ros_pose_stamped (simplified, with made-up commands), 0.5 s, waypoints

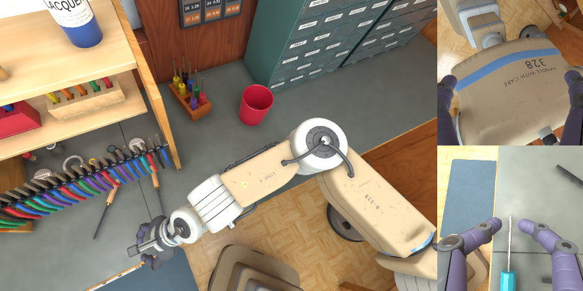R 539 -139 52, 44 43 -79, 71 -71 0, 19, tips 0 -18 146, 0 17 146. L 252 70 342, -39 -33 -86, -4 -93 37, 126, tips 0 75 146, 0 -74 147. Camera 413 -217 664, 7 -39 -92, -94 -34 8
right_pose: {position: {x: 0.5395, y: -0.1393, z: 0.0519}, orientation: {x: -0.874, y: -0.361, z: -0.300, w: 0.124}}
right_gripper: {position: 0.0185}
right_thumb: {thumb_x: 0.0000, thumb_y: -0.0181, thumb_z: 0.1462}
right_index: {index_x: 0.0000, index_y: 0.0171, index_z: 0.1463}
left_pose: {position: {x: 0.2516, y: 0.0698, z: 0.3416}, orientation: {x: 0.963, y: -0.056, z: -0.192, w: 0.182}}
left_gripper: {position: 0.1261}
left_thumb: {thumb_x: 0.0000, thumb_y: 0.0746, thumb_z: 0.1460}
left_index: {index_x: 0.0000, index_y: -0.0741, index_z: 0.1465}

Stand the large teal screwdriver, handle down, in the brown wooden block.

right_pose: {position: {x: 0.5472, y: -0.1327, z: 0.0150}, orientation: {x: -0.874, y: -0.361, z: -0.300, w: 0.124}}
right_gripper: {position: 0.0190}
right_thumb: {thumb_x: 0.0000, thumb_y: -0.0179, thumb_z: 0.1454}
right_index: {index_x: 0.0000, index_y: 0.0180, index_z: 0.1464}
left_pose: {position: {x: 0.2519, y: 0.0701, z: 0.3415}, orientation: {x: 0.963, y: -0.056, z: -0.192, w: 0.182}}
